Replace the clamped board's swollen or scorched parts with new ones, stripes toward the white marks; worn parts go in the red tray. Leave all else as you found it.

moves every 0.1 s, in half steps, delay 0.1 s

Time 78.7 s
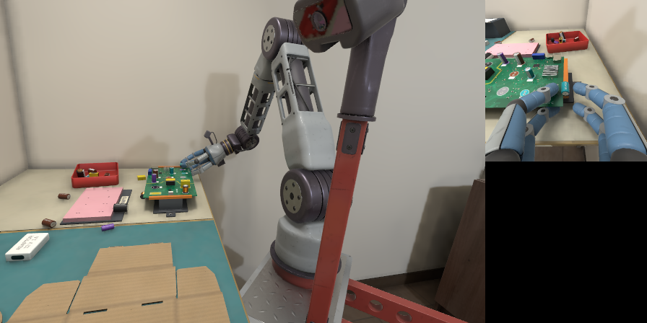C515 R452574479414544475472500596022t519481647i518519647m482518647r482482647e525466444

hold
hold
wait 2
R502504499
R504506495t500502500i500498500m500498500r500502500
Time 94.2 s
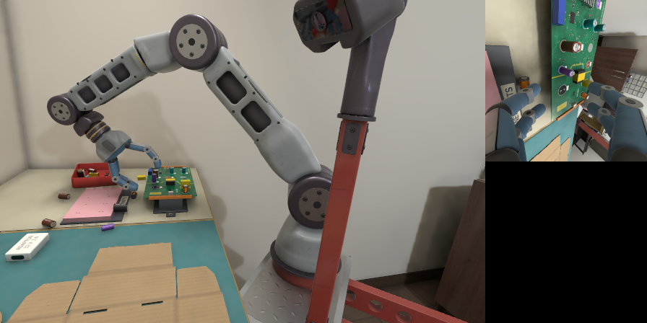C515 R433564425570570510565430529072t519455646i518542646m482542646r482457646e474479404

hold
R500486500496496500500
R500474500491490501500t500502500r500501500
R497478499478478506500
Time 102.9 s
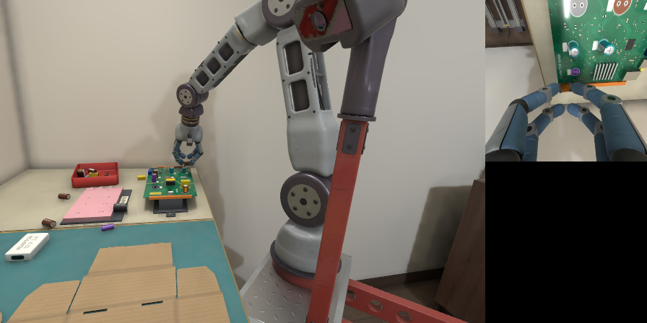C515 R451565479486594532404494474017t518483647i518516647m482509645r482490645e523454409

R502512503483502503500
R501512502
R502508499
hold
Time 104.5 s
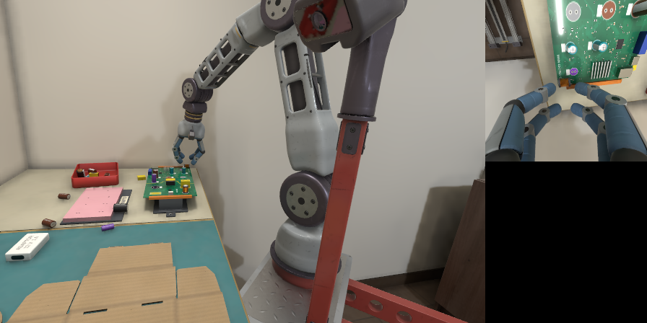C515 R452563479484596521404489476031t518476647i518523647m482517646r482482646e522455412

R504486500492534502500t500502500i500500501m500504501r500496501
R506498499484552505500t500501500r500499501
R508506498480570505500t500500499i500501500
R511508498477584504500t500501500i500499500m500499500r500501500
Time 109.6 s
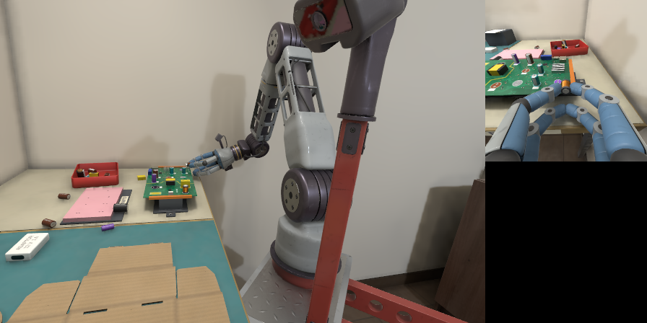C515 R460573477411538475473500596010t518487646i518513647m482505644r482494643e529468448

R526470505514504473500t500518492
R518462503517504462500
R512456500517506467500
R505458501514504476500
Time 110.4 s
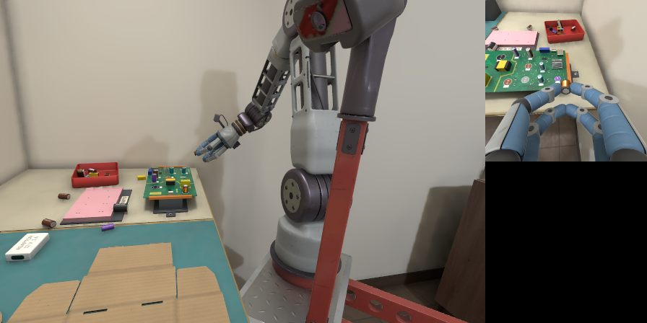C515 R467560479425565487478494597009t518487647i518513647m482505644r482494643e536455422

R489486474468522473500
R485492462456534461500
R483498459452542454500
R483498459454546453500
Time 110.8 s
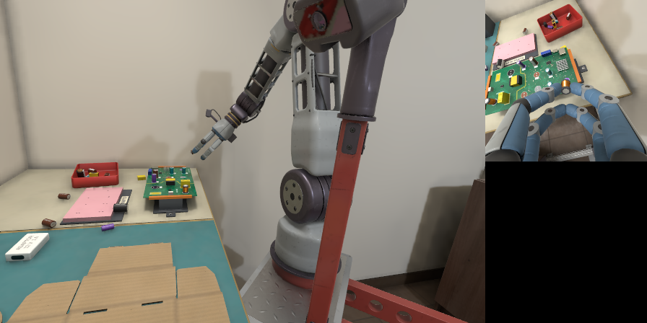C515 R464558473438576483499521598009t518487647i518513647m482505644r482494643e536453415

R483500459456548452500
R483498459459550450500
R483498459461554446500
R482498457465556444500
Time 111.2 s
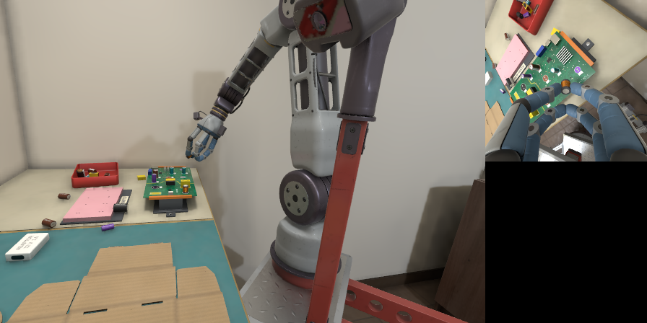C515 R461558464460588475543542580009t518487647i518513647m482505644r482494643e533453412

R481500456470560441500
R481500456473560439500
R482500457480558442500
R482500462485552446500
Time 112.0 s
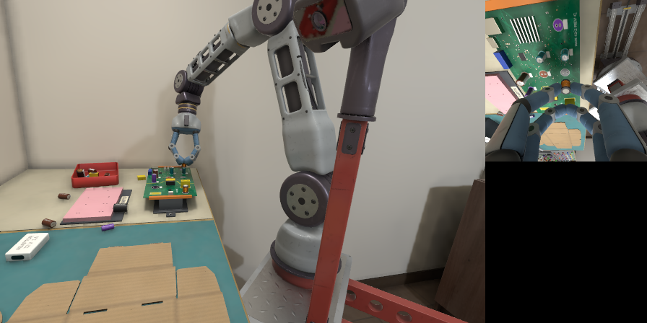C515 R456558448504593464599502517009t518487647i518513647m482505644r482494643e518457416

R499514498
R500506500500500500500
hold
hold
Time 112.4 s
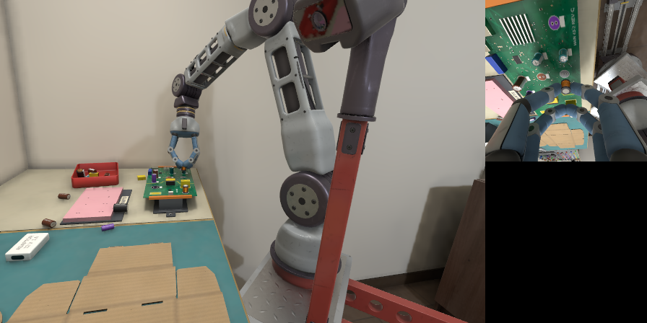C515 R456561448505593463599500515009t518487647i518513647m482505644r482494643e516458417

hold
R498504504502510499500
R494512506503518498500
R494518506502516499500
R498518504500508500500
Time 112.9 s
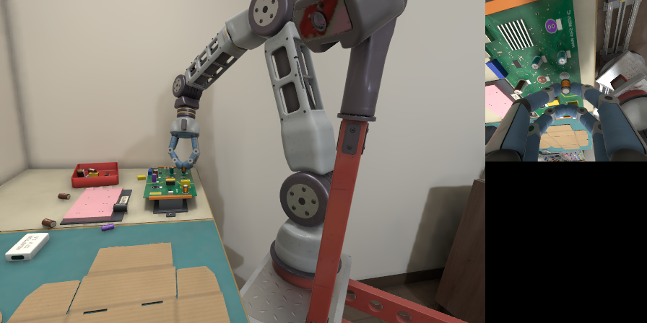C515 R455562448504593464600499509009t518487647i518513647m482505644r482494643e516458417

R500514500
R500508496
R500504496
hold
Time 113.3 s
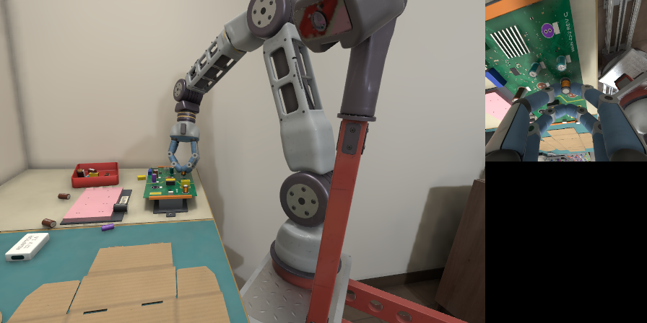C515 R455565448502593464600499505009t518487647i518513647m482505644r482494643e515458418

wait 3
R499502498
hold
R501502497
R501502497
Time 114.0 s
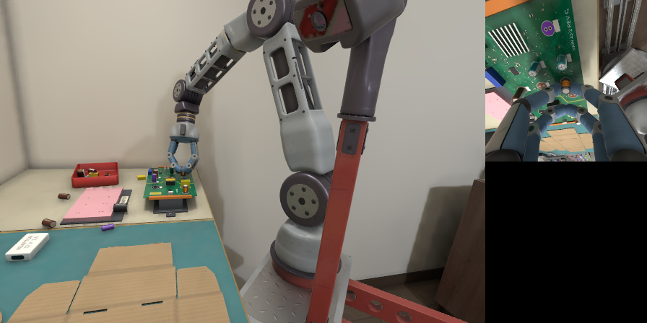C515 R455565448502593464600499505009t518487647i518513647m482505644r482494643e515458418

R499504498
hold
R500502500
hold
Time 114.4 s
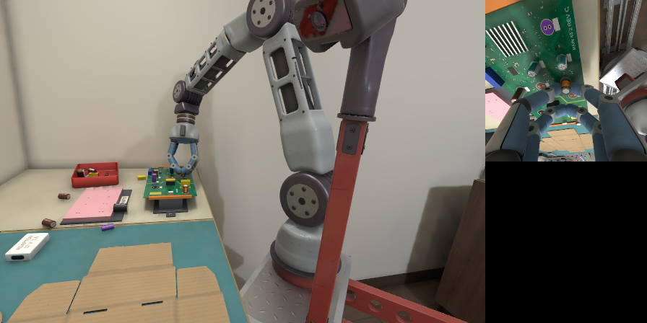C515 R455566448502593464600499505009t518487647i518513647m482505644r482494643e515458418

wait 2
R500504500
R500506500
R500506500
R499508498
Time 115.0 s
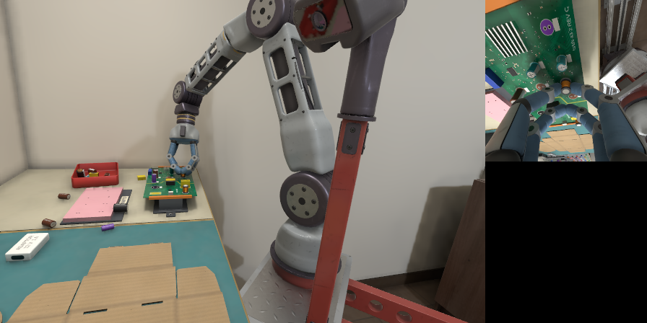C515 R455567448502593464600500505009t518487647i518513647m482505644r482494643e515458418

R501510497
R501512497500500500500
hold
hold
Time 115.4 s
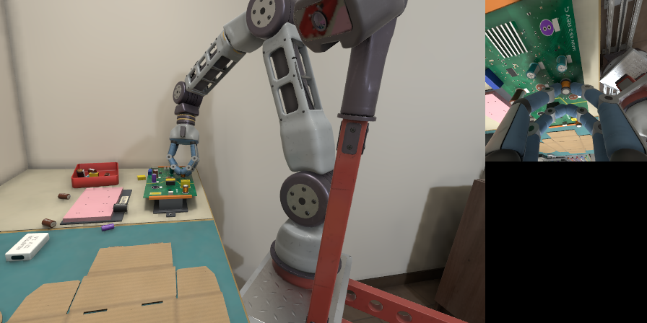C515 R455567448502593464600500505009t518488646i518513647m482505644r482494643e515458418

hold
R500502500
R500498500
R500498500
hold
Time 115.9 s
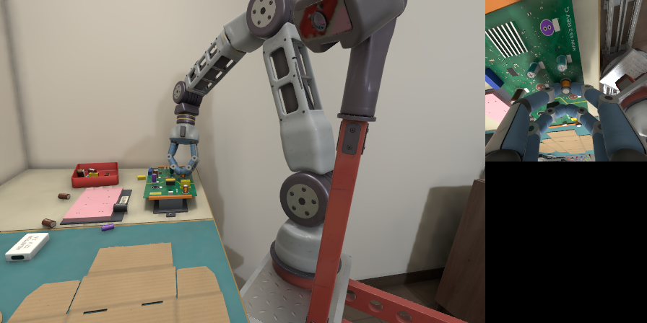C515 R455567448502593464600500505009t518487647i518513647m482505644r482494643e515458418

hold
R500498500
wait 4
Rt500509496i500486494m500491496r500508496
Rt499500500i500499500m500499500r500501500
Rt500499500i500501500m500501500r500499500
hold
Rt500500499i500500499m500501499r500500499
Rt500499500i500501500r500499500
Rt500495499i500505499m500505500r500495500
Rt500494500i500506500m500509502r500492502
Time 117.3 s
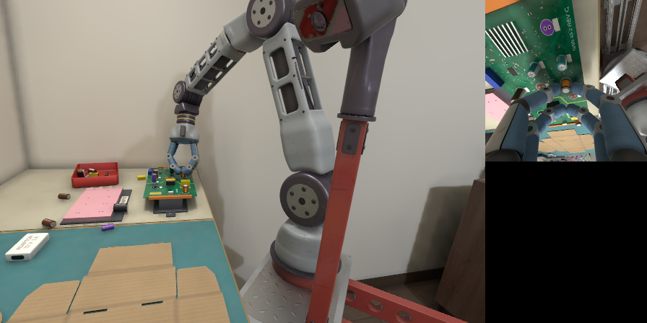C515 R455566448502593464600500505014t518485647i518515647m482507644r482492644e515458418

Rt500496500i500504499m500510502r500491502
Rt500499500m500508502r500493502
R500490500m500505501r500495501
R500472500m500503501r500497501
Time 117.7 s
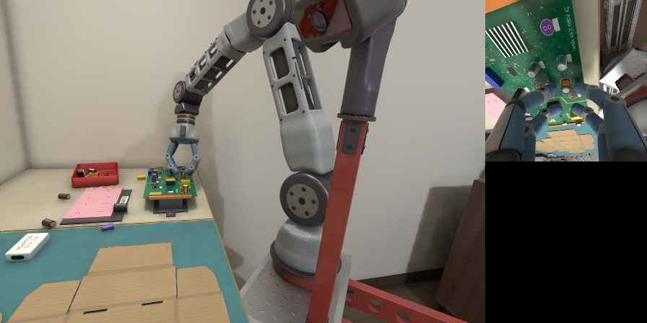C515 R455566448502593464600500505024t518480647i518520647m482516646r482484645e515458418

R500464500
R500472500
R497484502500492504500
R492492502501478509500
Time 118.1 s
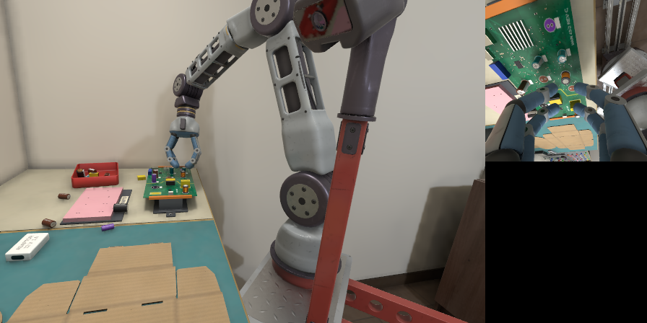C515 R455560448502593464600500505024t518480646i518520646m482519646r482481646e517457416

R486496504503456517500m500501500r500499500
R479500508504432526500
R473500509505414532500
R469502511505404536500
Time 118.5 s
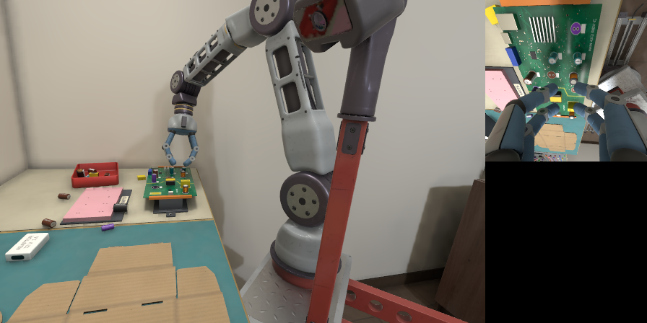C515 R452559449502594466593511535024t518480646i518520646m482519646r482481646e516457416

R468500509505398536500t500499500m500501500r500499500
R468500509506396534500
R468500509506396534500i500501500
R469500511506396534500
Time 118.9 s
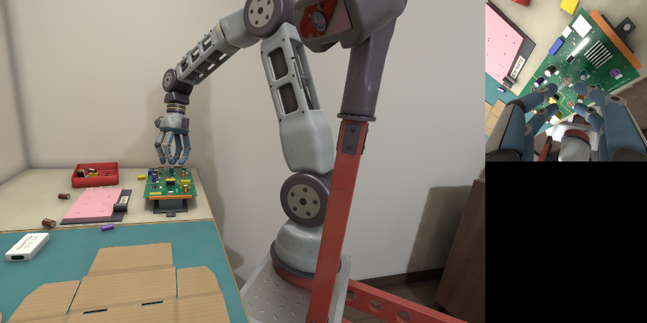C515 R445559451501596471541526588024t518480646i518520646m482520647r482480646e513459417

R469500511507396531500r500499500
R467500510507396528500
R467500510507394528500
R468500509507394528500
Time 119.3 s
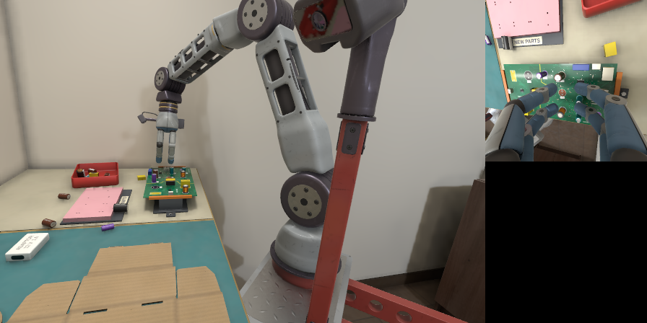C515 R438560453500597476463522590026t518479646i518521646m482521647r482479647e509460418

R469500511508394525500t500499500i500501500m500501500
R468500509507394524500
R468500509509394523500r500499500
R469500511508392521500t500499500m500501500
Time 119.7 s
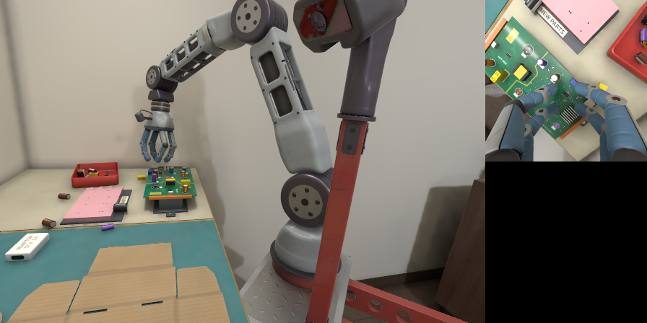C515 R431559455499598481408506538027t518479647i518521646m482521647r482479647e505462419

R468500512509392520500
R467502510508392518500
R468498509510392517500i500501500m500501500
R468500509509392516500
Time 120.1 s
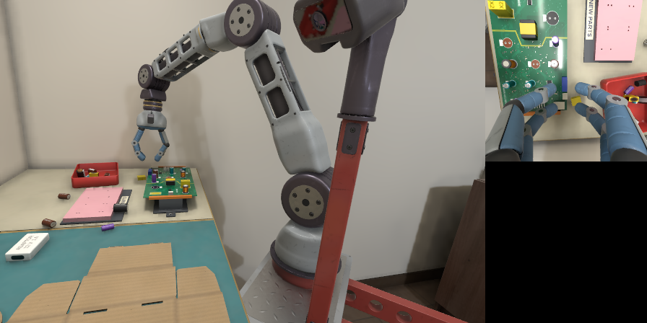C515 R425559458498599486408492461028t518478647i518522646m482522647r482478647e501464419

R468500509511392515500t500499500r500499500
R467500510510392513500
R468500509511394510500
R471502510511398510500
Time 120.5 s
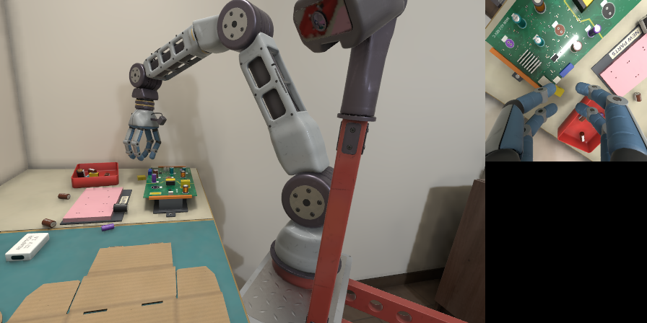C515 R418559460497600491465491407029t518477647i518523646m482523647r482477647e497466420

R475502508510408508500i500501500m500501500
R477506509507422505500
R482522506506440503500
R488542503505462504500
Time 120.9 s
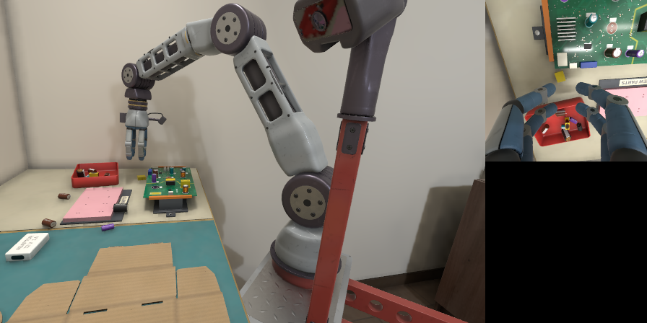C515 R412560462496600496531497405030t518477647i518523646m482523647r482477647e494469421

R494552501504480502500
R498544501
R500526500500498500500
R500512500
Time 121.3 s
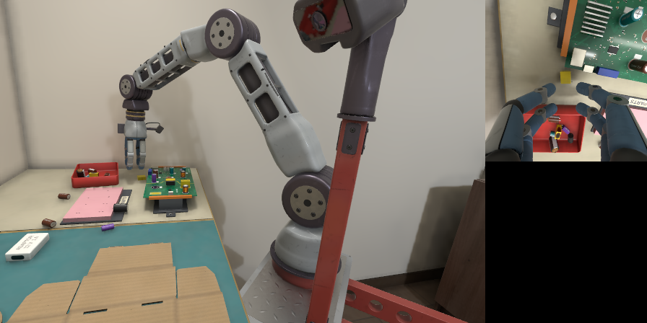C515 R410569463495600498548500413031t518477647i518523647m482524647r482477647e491471422

hold
hold
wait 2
R503518501
R504536502
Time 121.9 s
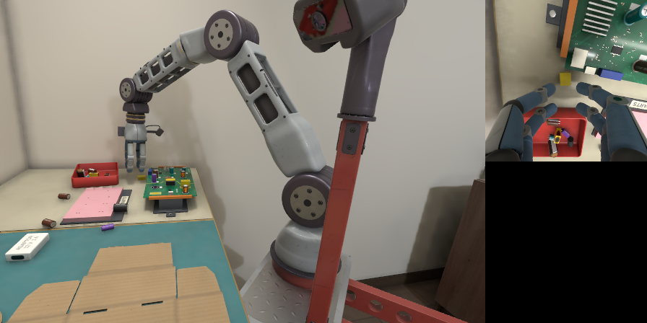C515 R410571463495600497549500413031t518477647i518523647m482524647r482477647e490471422

R504544502
R501536502
R500520500
hold
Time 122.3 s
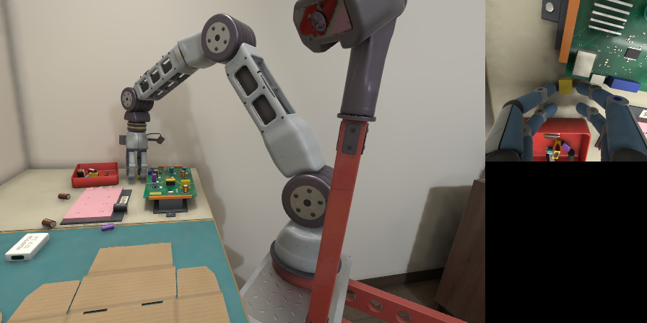C515 R411579463495600497549500413031t518477647i518524647m482524647r482477647e488473424

hold
Rt500502500i500498500m500498500r500502500
Rt500505500i500495500m500494500r500505500
Rt500508500i500492500m500491500r500509500
Rt500505500i500495500m500495500r500505500
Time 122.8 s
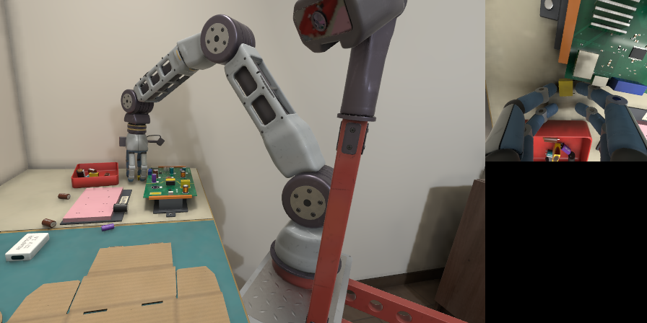C515 R411579463495600497549500413025t518480647i518521647m482521647r482479647e488473424

Rt500505500i500495500m500495500r500505500
Rt500502499i500497499m500498499r500502499
R500502500t500505498i500492497m500493497r500507497
Rt500505498i500491497m500493497r500507497
Rt500506498i500491497m500493498r500507498
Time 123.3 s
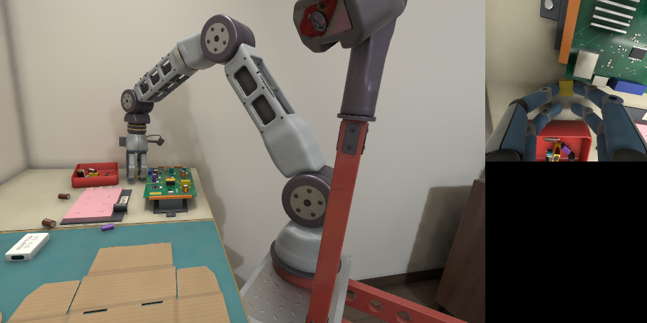C515 R411579463495600497549500413018t518484647i518517647m482514646r482486646e488473424

hold
hold
hold
hold
R500480500
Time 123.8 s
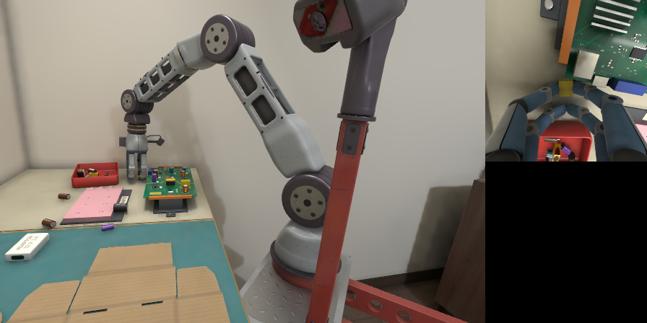C515 R411579463495600497549500413017t518484646i518517646m482508644r482492644e488473424

R500458500
R500432500
R501422502500504500500
R510430506500514500500
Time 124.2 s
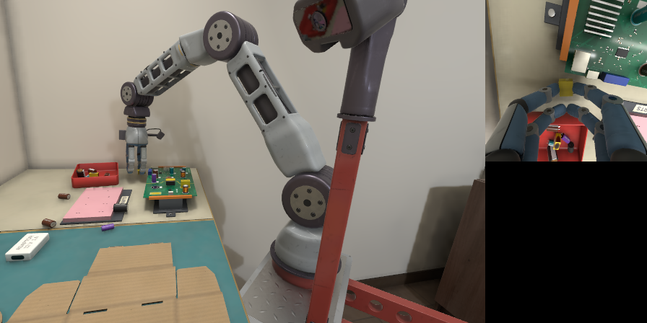C515 R411571463495600497549500413017t518484646i518517646m482508644r482492644e490471422

R518452510499526498500
R532474516498544497500
R544490523500564496500
R558498531501582497500
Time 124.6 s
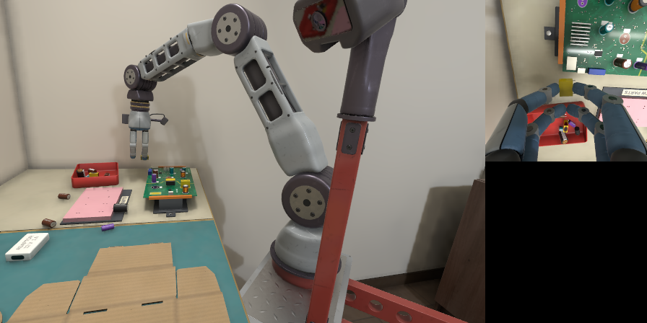C515 R415560465496600498531499405017t518484646i518517646m482508644r482492644e495468421

R565502536501594497500
R571500537501602497500
R570500536500602496500
R567500535499598498500
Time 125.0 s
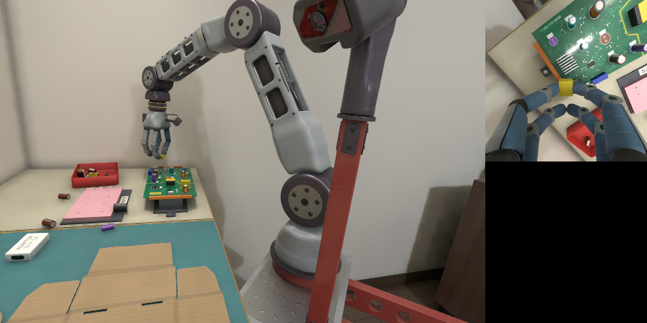C515 R428560472497600500466499406017t518484646i518517646m482508644r482492644e503464421

R564500534502592499500
R556500528502580499500
R544500523502566499500
R532508518500548500500
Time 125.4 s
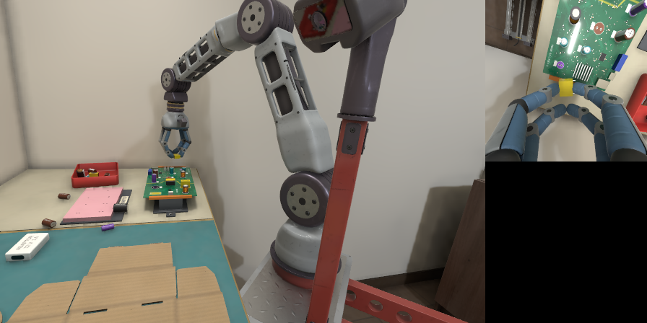C515 R442560479498600502415499447017t518484646i518517646m482508644r482492644e510461421

R523516512500534500500
R513524506499518498500
R505524501
R500516500500502500500
